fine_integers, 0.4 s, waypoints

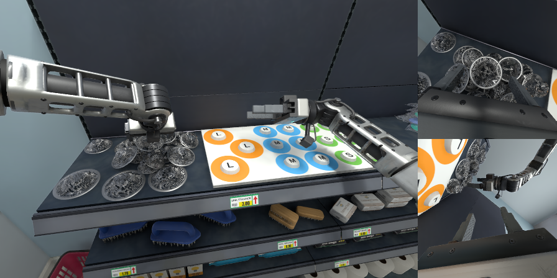R 540 -214 1174, 18 98 0, -78 15 61, 58. L 607 84 1089, 63 23 -74, 20 -97 -14, 101. Base. Head -10 33. Camera 128 -16 1372, 83 -15 -54, -17 -98 0
53962,-21436,117387,-6526,16938,15412,5778,60682,8398,108870,-27485,-2039,-10272,10061,0,0,0,-1745,5753

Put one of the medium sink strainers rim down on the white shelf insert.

53953,-21441,117397,-6554,16946,15329,5778,62856,9155,106326,-27482,-2021,-10290,10061,6,-40,9,-1748,5745
